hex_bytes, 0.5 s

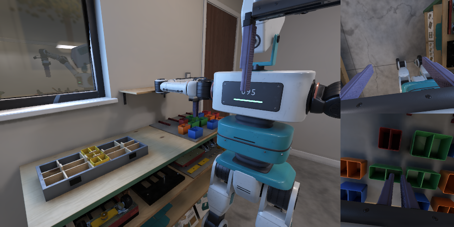R 192 335 1176, 0 100 -1, 70 1 72, 17. L 203 30 275, 0 100 0, -72 0 70, 128. Base. Camera 443, 0 26 97, 100 2 0

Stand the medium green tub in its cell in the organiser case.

7B7B8E8B5800800800DE6800800800800800800000800800800
